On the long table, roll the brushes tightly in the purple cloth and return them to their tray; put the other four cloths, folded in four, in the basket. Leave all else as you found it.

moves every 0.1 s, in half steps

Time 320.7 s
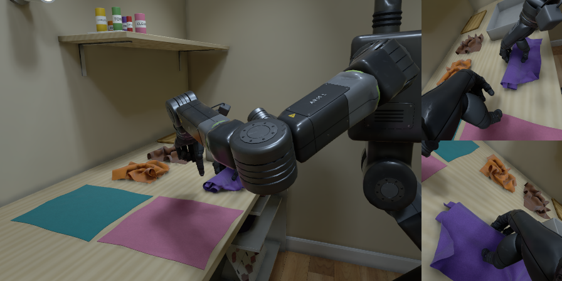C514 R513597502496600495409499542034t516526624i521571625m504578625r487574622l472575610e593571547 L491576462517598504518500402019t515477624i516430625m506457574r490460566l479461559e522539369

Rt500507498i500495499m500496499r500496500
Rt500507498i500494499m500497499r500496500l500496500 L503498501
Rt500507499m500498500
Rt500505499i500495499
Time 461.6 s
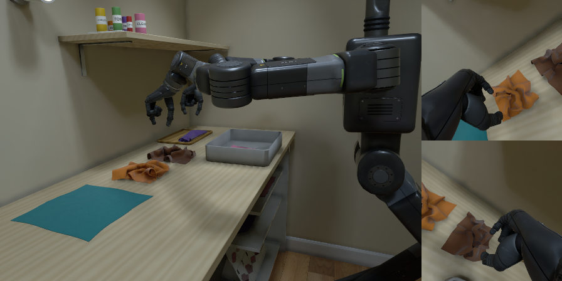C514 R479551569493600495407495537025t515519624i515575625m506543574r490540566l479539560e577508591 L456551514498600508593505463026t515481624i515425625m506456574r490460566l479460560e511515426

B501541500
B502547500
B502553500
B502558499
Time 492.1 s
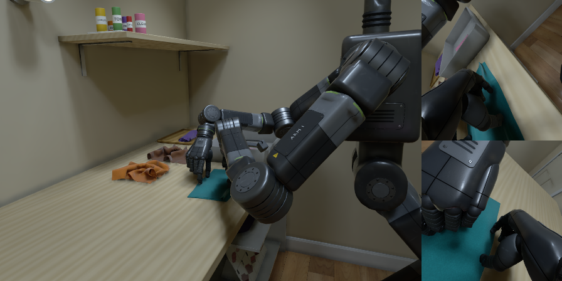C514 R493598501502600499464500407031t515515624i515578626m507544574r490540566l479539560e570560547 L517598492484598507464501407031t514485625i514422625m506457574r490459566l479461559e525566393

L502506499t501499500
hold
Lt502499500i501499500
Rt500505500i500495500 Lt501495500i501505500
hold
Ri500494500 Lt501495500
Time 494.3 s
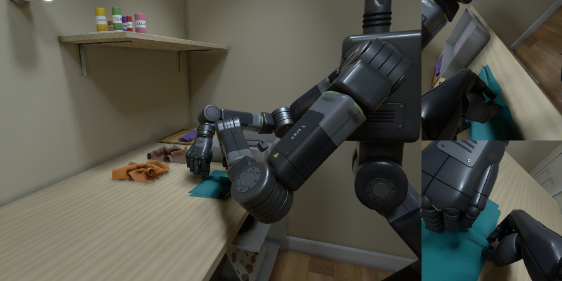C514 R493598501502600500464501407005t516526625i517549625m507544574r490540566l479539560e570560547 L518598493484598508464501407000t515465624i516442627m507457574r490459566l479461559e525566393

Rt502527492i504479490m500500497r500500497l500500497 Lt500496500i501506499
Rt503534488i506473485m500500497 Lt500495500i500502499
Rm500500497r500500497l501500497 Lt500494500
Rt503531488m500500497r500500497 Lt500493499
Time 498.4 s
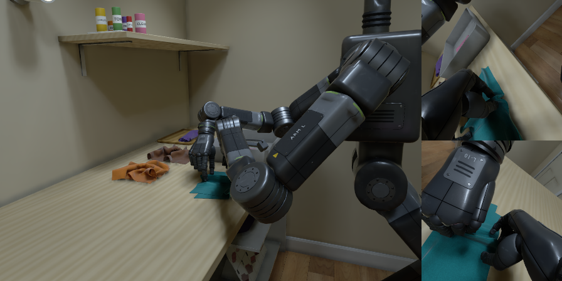C514 R497595499511599496464500407027t515518624i515577626m507543573r490540565l478539559e570560547 L517598493484598507464501407000t514458624i516444626m507455563r490457556l478459551e525566393

hold
hold
hold
R492498501502500504500
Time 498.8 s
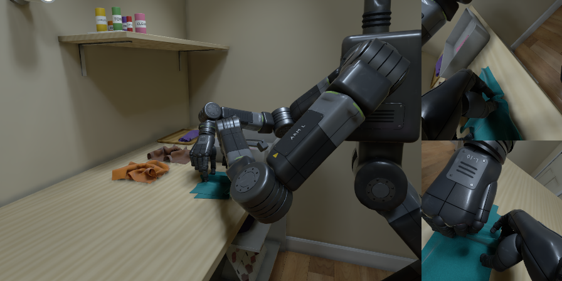C514 R498595499511599495464500407030t515516624i515579626m507543574r490540566l478539560e571560547 L517598493484598507464501407000t514458624i516444626m507455563r490457556l478459551e525566393

R484498503503500507500
R481500502503500507500
R486504502502500506500
R492508501
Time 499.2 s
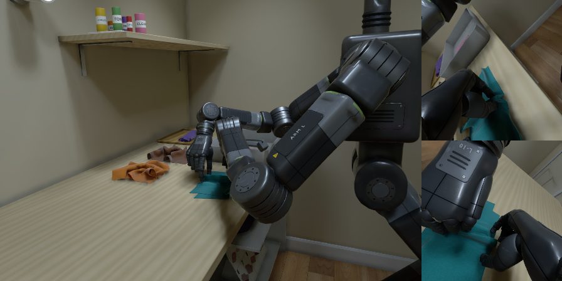C514 R494595500507600497464500407030t515516624i515579626m507543574r490540566l478539560e569559546 L517598493484598507464501407000t514458624i516444626m507455563r490457556l478459551e525566393

R498508501
hold
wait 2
Rt500503500i500497500
Rt500505500i500495500
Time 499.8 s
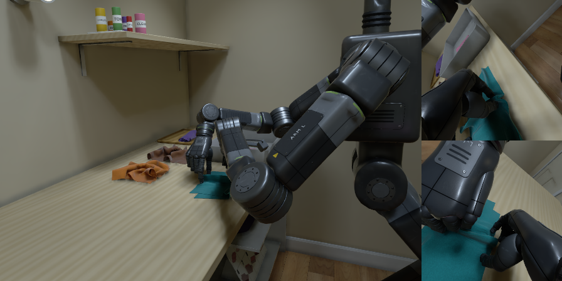C514 R494597500506600497464500407029t515516624i515578626m507543574r490540566l478539560e569560546 L517598493484598507464501407000t514458624i516444626m507455563r490457556l478459551e525566393

Rt500505500i500495500
Rt500504500i500495500
Rt500504500i500495500
Ri500495500
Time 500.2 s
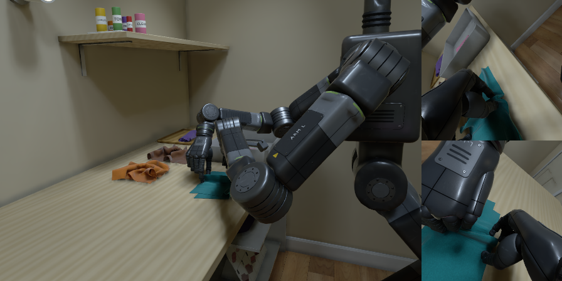C514 R494597500506600497464500407021t515522624i515571626m507543574r490540566l478539560e569560546 L517598493484598507464501407000t514458624i516444626m507455563r490457556l478459551e525566393

Rt500504500i500494500
Rt500504500i500494500
Rt500504500i500494500
Rt500504500i500494500
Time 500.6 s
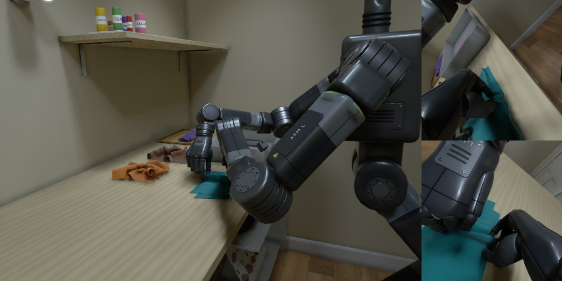C514 R494597500506600497464500407013t515526624i515564626m507543574r490540566l478539560e569560546 L517598493484598507464501407000t514458624i516444626m507455563r490457556l478459551e525566393

Rt500504500i500494500
Rt500504500i501494500
Rt500504500i501494500
Rt500504500i501494500
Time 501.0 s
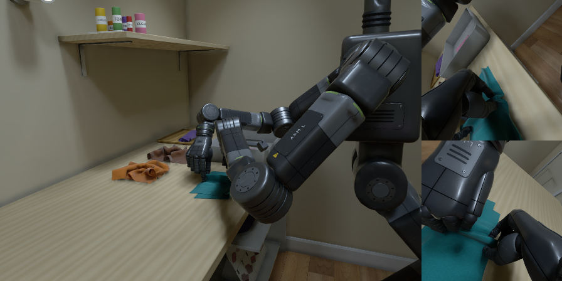C514 R494597500506600497464500407004t515531624i516557626m507543574r490540566l478539560e569560546 L517598493484598507464501407000t514458624i516444626m507455563r490457556l478459551e525566393

Rt500504500i501494499
Rt500505500i501494499
Rt500505500i501495499
Rt499505500i500496499
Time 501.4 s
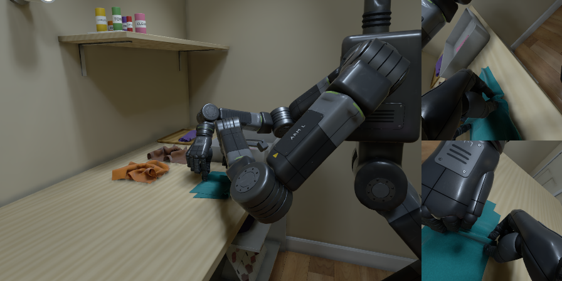C514 R494597500506600497464500407000t515535625i517552626m507543574r490540566l478539560e569560546 L517598493484598507464501407000t514458624i516444626m507455563r490457556l478459551e525566393

Rt499506500i500495499
Rt500507499
Rt500505499i500498500
Rt501515495i502487495m500500499r500500499l501500499
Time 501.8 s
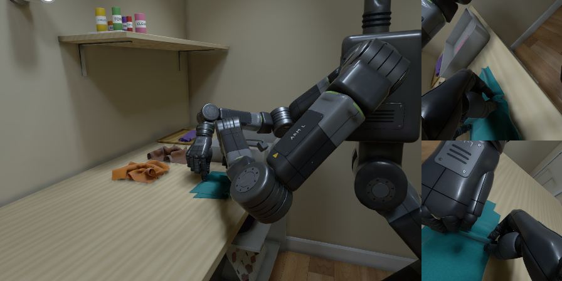C514 R494597500506600497464500407000t515537625i516553626m507543574r490540566l478539560e569560546 L517598493484598507464501407000t514458624i516444626m507455563r490457556l478459551e525566393

Rt503525490i505476490m500500497r500500497l501500497
Rt504533485i506470484
Rt504535485i506470484m500500497r500500497l501500497
Rm500500497r500500497l501501497
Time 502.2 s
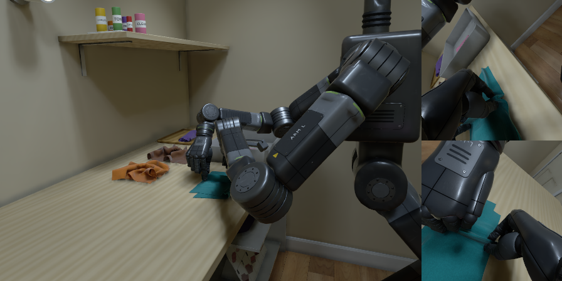C514 R494597500506600497464500407000t515537625i517551626m507544571r490540563l479539557e569560546 L517598493484598507464501407000t514458624i516444626m507455563r490457556l478459551e525566393

Rm500500497
Rm500500497r500500497l500500498
Rm500500497r500501497l500500498
Rm500500497l500500498
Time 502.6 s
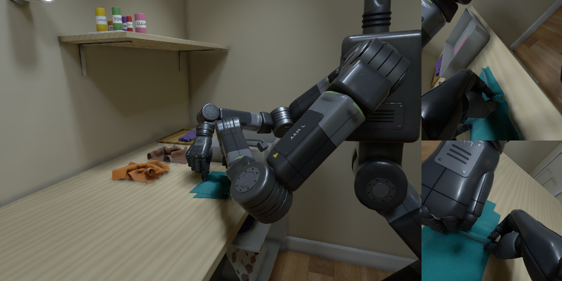C514 R494597500506600497464500407000t515538625i517552626m507544567r490540559l479540554e569560546 L517598493484598507464501407000t514458624i516444626m507455563r490457556l478459551e525566393

Rm500500497r500501498l500501498
Rr500501498
R502492499m500501498l500501499 L500500496
R502478499r500501499l500501499 L500486496
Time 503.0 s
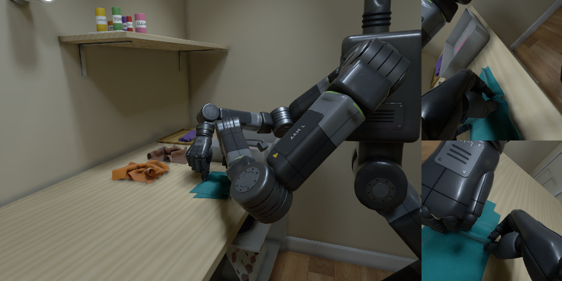C514 R494596500507600497464500407000t515538625i517552626m507544564r490541557l478541552e569560546 L518598493484598507464501407000t514458624i516444626m507455563r490457556l478459551e525566393

R500464500m500501499r500502499 L501470497
R501458502 L502458499
R503456501 L502452499
R503452501 L500448500
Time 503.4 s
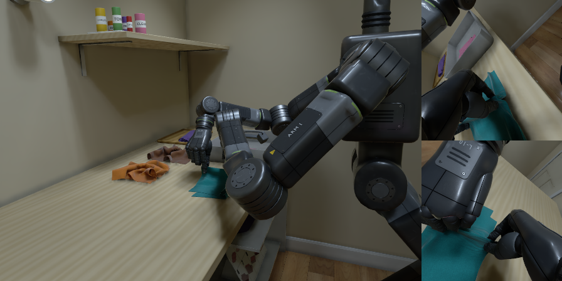C514 R494589500506600497464500407000t515538625i517552626m507545563r490543556l478542551e568557548 L517591492484598507464500407000t514458624i516444626m507455563r490457556l478459551e522563394

R501448502501498502500r499500500 L501446502
R500444504 L500442504500498500500
R498442505501498502500 L498440505
R498442505501498502500 L498438505501498502500
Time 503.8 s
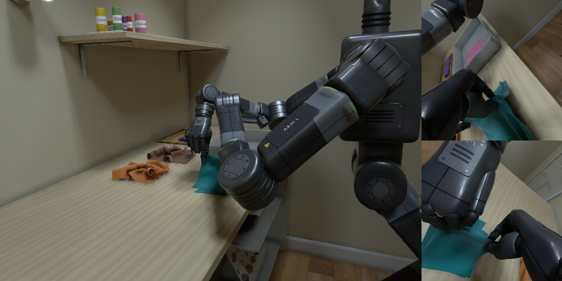C514 R493578501505600498465500407000t515538625i517552626m507545563r490543556l478542551e566553549 L517580493484598506465500406000t514458624i516444626m507455563r490457556l478459551e518560397

R496442506502498504500 L496438506
R495444509 L495440509
R494446511501500502500 L493444509
R493450514 L492446512499500503500
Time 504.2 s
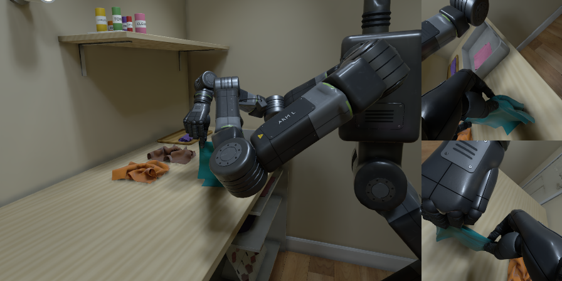C514 R492567503504600499465500406000t515538625i517552626m507545563r490543556l478542551e563548550 L515568494483598507465500406000t514458624i516444626m507455563r490457556l478459551e514554401

R493454514500502500500 L493450514
R495456513500502500500 L493454514
R494460511 L492460512500502500500
R494464511 L492462512
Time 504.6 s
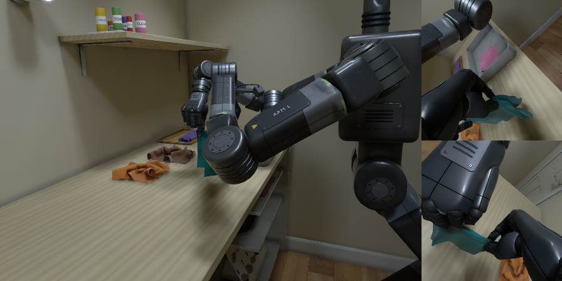C514 R490558505503600499464500407000t515538625i517552626m507545563r490543556l478542551e560543551 L513559497482598506464499407000t514458624i516444626m507455563r490457556l478459551e510549406

R495472509 L493470509
R498484505
L502494499
hold
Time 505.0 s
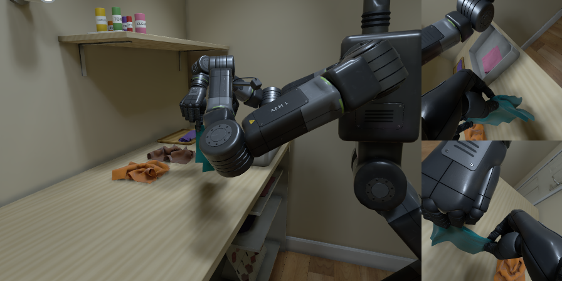C514 R489555507503600499464500407000t515538625i517552626m507545563r490543556l478542551e559541551 L512555498482598506464500407000t514458624i516444626m507455563r490457556l478459551e509547408

hold
hold
hold
hold
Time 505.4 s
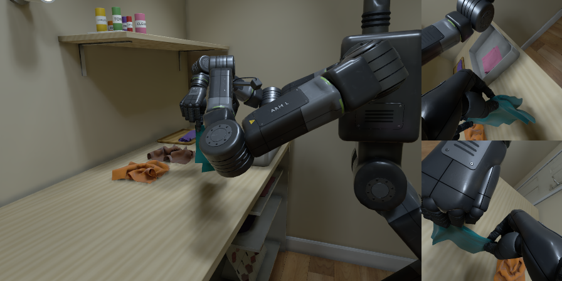C514 R489555507503600499464500407000t515538625i517552626m507545563r490543556l478542551e559541551 L512555498482598507464500407000t514458624i516444626m507455563r490457556l478459551e509547408

hold
hold
hold
hold
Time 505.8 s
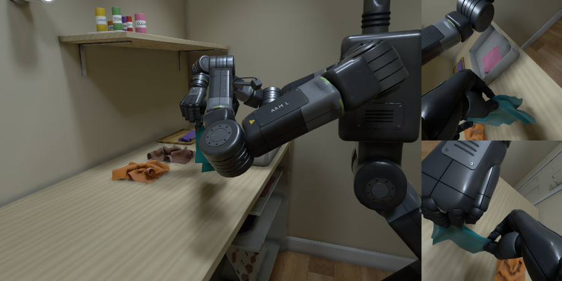C514 R489555507503600499464500407000t515538625i517552626m507545563r490543556l478542551e559541551 L512555498482598507464500407000t514458624i516444626m507455563r490457556l478459551e509547408

hold
hold
hold
hold
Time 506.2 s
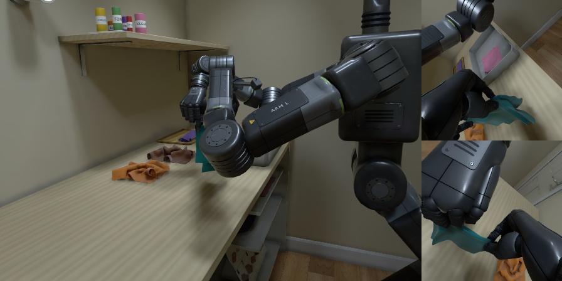C514 R489555507503600499464500407000t515538625i517552626m507545563r490543556l478542551e559541551 L512555498482598506464500407000t514458624i516444626m507455563r490457556l478459551e509547408

hold
hold
hold
R504496498499502498500e501492508 L503490501
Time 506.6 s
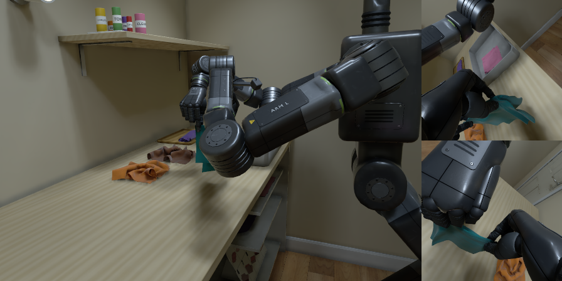C514 R489555507503600499464500407000t515538625i517552626m507545563r490543556l478542551e559541551 L512555498482598506464500407000t514458624i516444626m507455563r490457556l478459551e509547408

R506496498498502496500e500486511 L501480502
R506496499497500493500e498484510 L498472501
R506498499496500491500e495486504 L498470501499500498500
R504496498496500491500 L500468500
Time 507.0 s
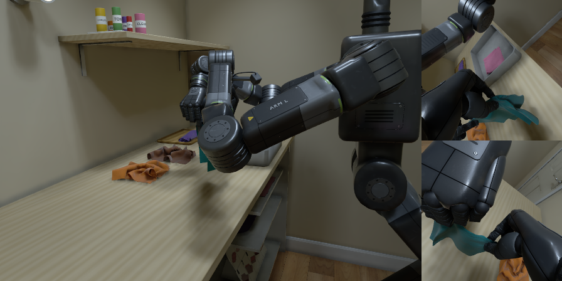C514 R490555506508600497464500407000t515538625i517552626m507545563r490543556l478542551e559538553 L512551498483598506464500407000t514458624i516444626m507455563r490457556l478459551e508545410

R506494498496500491500 L500464500
R507496497496500491500 L500466500
R506496498496500491500e496486502 L500468500
R504496498497500493500e495482504 L500472500499500498500
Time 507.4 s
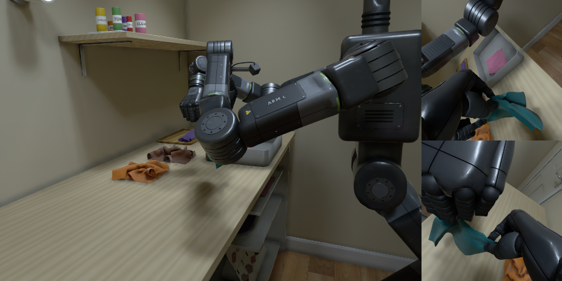C514 R491554506515599494464500407000t515538625i517552626m507545563r490543556l478542551e558536553 L511544499483598506464500407000t514458624i516444626m507455563r490457556l478459551e506541412

R504496498498500494500e498484505 L501476502
R504498498498500496500 L501486502
hold
hold
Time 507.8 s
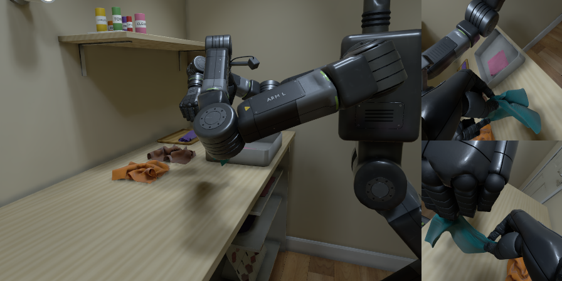C514 R491554506518598493464500407000t515538625i517552626m507545563r490543556l478542551e558534553 L511541499484599506464500407000t514458624i516444626m507455563r490457556l478459551e506539413

hold
hold
hold
hold
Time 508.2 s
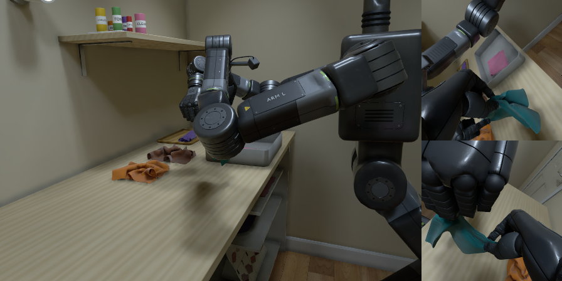C514 R491554506518598493464500407000t515538625i517552626m507545563r490543556l478542551e558534553 L511541499484599506464500407000t514458624i516444626m507455563r490457556l478459551e506539413

hold
hold
L502496499
hold
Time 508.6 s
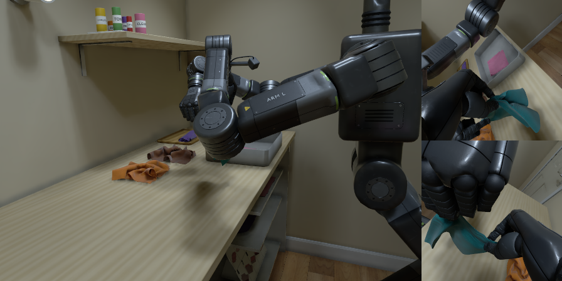C514 R491554506518598493464500407000t515538625i517552626m507545563r490543556l478542551e558534553 L511541499484599506464500407000t514458624i516444626m507455563r490457556l478459551e506539413

hold
hold
hold
R502496499 L504494498
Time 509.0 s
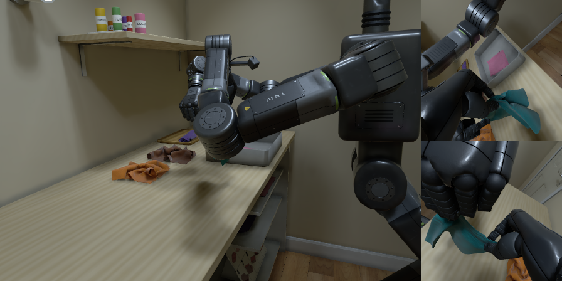C514 R491554506518598493464500407000t515538625i517552626m507545563r490543556l478542551e558534553 L511541499484599506464500407000t514458624i516444626m507455563r490457556l478459551e506539413

R502492499 L507490497t503479490i504523489m500500502r500500501l500500501
R502486499501500502500 L508484494t501500497i501503497m500500504r500500503l500501503
R504480498502500504500 L512476493t500520500i499484499m500500506r500502508l501502507
R504472500502500506500 L512468486t500525500i498478500m500501509r500502505l501501504
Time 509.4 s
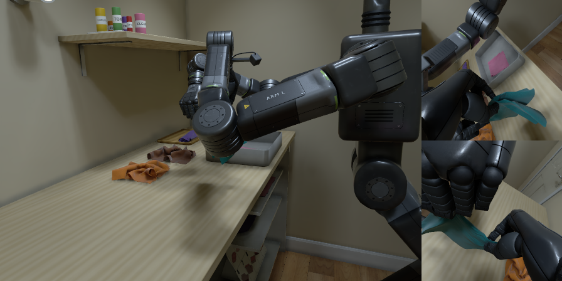C514 R492552506517598494464500407000t515538625i517552626m507545563r490543556l478542551e557533553 L512539498484599506464500407000t515463623i517442624m507455567r490458560l478460554e505537413

R504464500502502506500 L510466478t500524501i498478501r500501503
R504458498499508507500 L500478459502494499500t500511500i499491500r500500502l500500502
R503456497494516507500 L491492443505490496500t500503500m499500502
R504456498494520507500 L482504434507486495500i500501500r500500502
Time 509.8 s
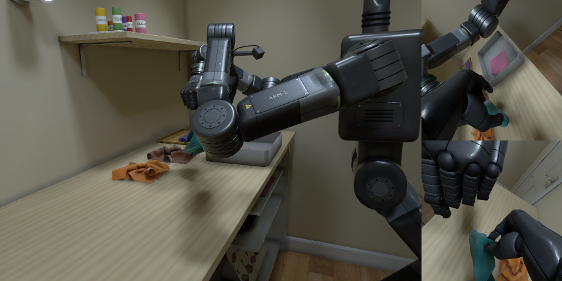C514 R492543506511599491457497410000t515538625i517552626m507545563r490543556l478542551e558532555 L512535489485599507469502405030t515484624i515422625m506456574r490459564l478461558e505536407

R503456497495522509500 L481504432505486496500t500499500m500500501r500500502l500500502
R503460497495524509500 L480506428505484496500
R505464496495526509500 L477508427505482496500
R506470493495526509500 L473512429505478496500e526522423
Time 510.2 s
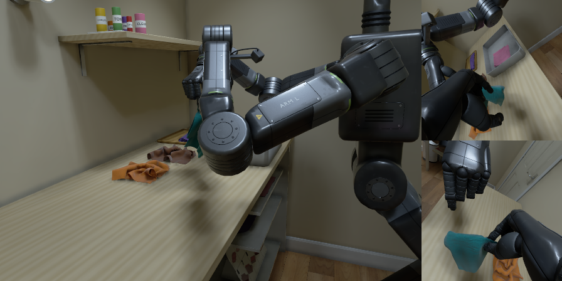C514 R492536504503599487443491419000t515538625i517552626m507545563r490543556l478542551e560532559 L507536474487599510480507402029t515484624i515423625m506456574r490459566l478461560e508540391

R505472491495528509500 L472514429504474494500
R505474491494530507500 L469518433502470495500
R504474489495532509500 L467520438502468495500
R506478489495532509500 L466522443502466495500
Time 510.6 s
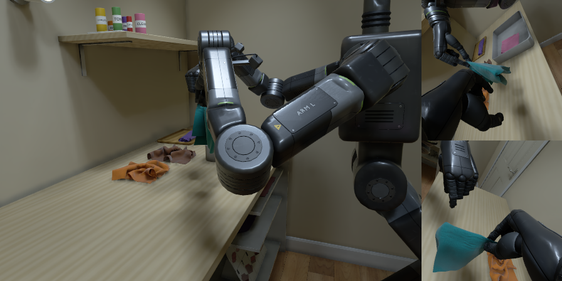C514 R492531503496599484429486431000t515538625i517552626m507545563r490543556l478542551e563533561 L501540463488599510499510400029t515484624i515423625m506456575r490459566l478461560e515543376

R505480487495534509500 L465524445501466493500
R505480487497534508500 L464524448501466493500
R505482487497536508500 L464526448501464493500
R506482484497538508500 L464526446499462494500
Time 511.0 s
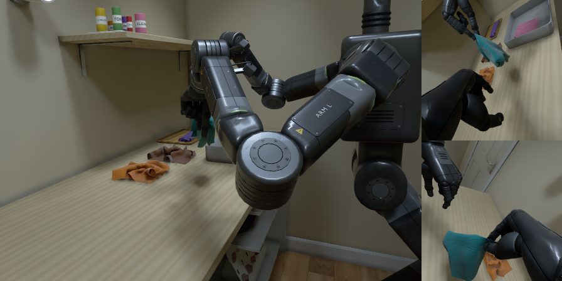C514 R492527499484597484414479454000t515538625i517552626m507545563r490543556l478542551e564534562 L493546450492599508527510404029t515484624i515423625m506456575r490459566l478461560e522544364

R506484484497538508500e495492498 L464526446500462496500
R506484484499538507500 L465526450502462495500
R504486485499536507500 L467526453502464495500
R505488482499536507500 L469524459500464496500
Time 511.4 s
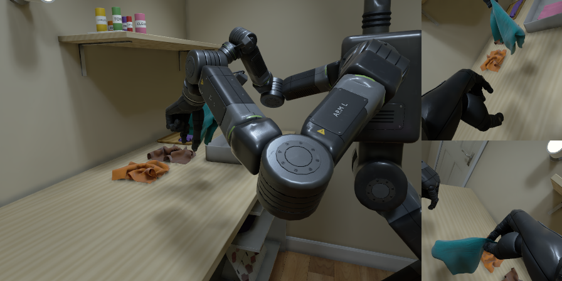C514 R492525496476596488406473478000t515538625i517552626m507545563r490543556l478542551e562532561 L485552439494600508551510415029t515484624i515423625m506456575r490459566l478461560e530543355

R506490484499536507500 L471522463500466496500
R504490485501536506500 L475522467500466496500
R504492485500534504500 L477522471502466495500
R504494485502532504500 L481520476502468495500e515508494
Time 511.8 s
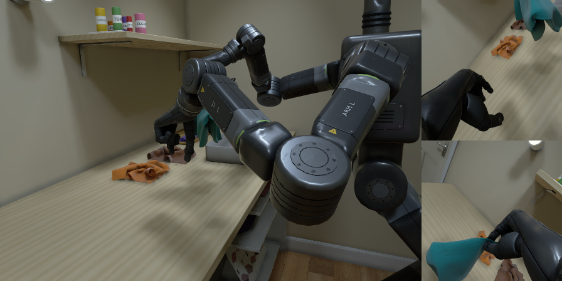C514 R492523493470595494405470502000t515538625i517552626m507545563r490543556l478542551e558530556 L480557433496600508571508430029t515484624i515423625m506456575r490459566l478461560e534543351

R504496485502530504500e477472477 L480518478501470497500
R505496487502528504500e479460483 L484516483501472497500
R504496489502528504500e481454486 L485516485501474497500
R504496489501526502500e481454482 L486512487501476497500
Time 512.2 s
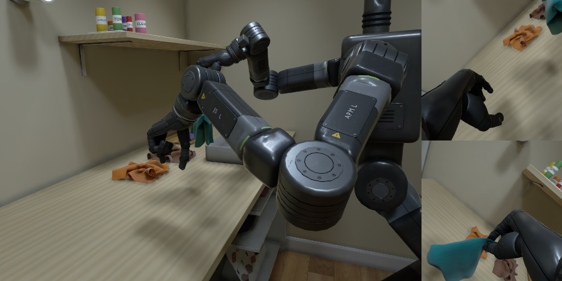C514 R493523491467594501407468518000t515538625i517552626m507545563r490543556l478542551e554524552 L476560429497600508582507443029t515484624i515423625m506456575r490459566l478461560e536545350

R503496488501526502500e481452482 L487514486501476497500
R503498488501524502500e482454479 L487514486501476497500
R504498489501522502500e485458480 L488512488501478497500
R504496494501514502500e490472487 L492506492499486498500
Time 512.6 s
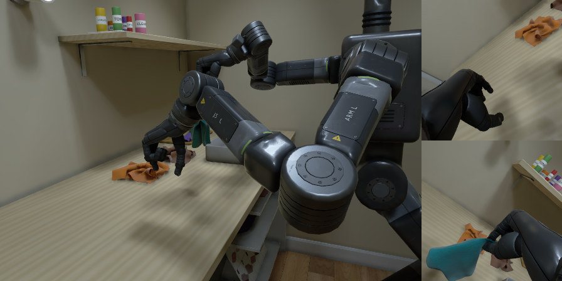C514 R493523488466594508413466535000t515538625i517552626m507545563r490543556l478542551e550515548 L473564426498600509591506459029t515484624i515423625m506456575r490459566l478461560e537546351

hold
hold
hold
hold
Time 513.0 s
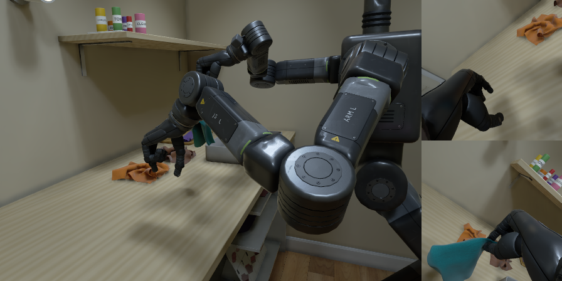C514 R493523488466594508413466536000t515538625i517552626m507545563r490543556l478542551e550513548 L473564426498600508591505460029t515484624i515423625m506456575r490459566l478461560e536546351

hold
hold
L503496503
hold
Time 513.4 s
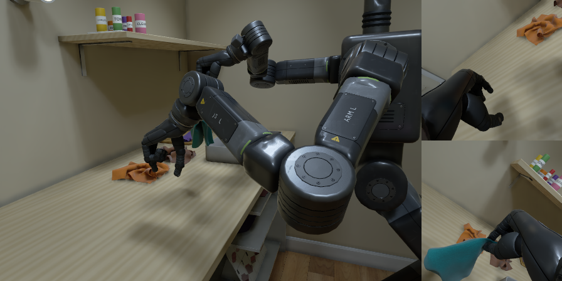C514 R493523488466594508413466535000t515538625i517552626m507545563r490543556l478542551e550513548 L473564426498600508591505460029t515484624i515423625m506456575r490459566l478461560e536546351

hold
hold
hold
hold
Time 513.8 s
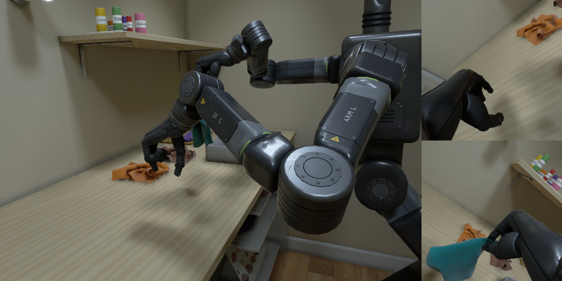C514 R493523488466594508413466535000t515538625i517552626m507545563r490543556l478542551e550513548 L473564426498600508591505459029t515484624i515423625m506456575r490459566l478461560e536546351

hold
hold
hold
hold
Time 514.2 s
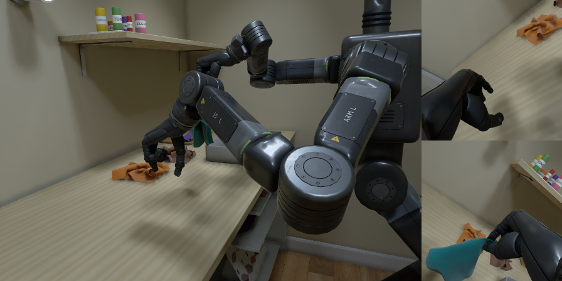C514 R493523488466594508413466535000t515538625i517552626m507545563r490543556l478542551e550513548 L473564426498600508591505460029t515484624i515423625m506456575r490459566l478461560e536546351

hold
hold
hold
hold
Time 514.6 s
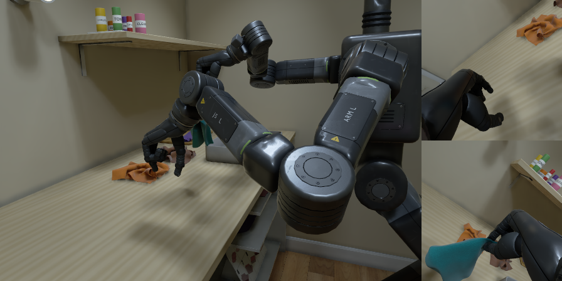C514 R493523488466594508413466535000t515538625i517552626m507545563r490543556l478542551e550513548 L473564426498600508591505460029t515484624i515423625m506456575r490459566l478461560e536546351

hold
hold
hold
hold
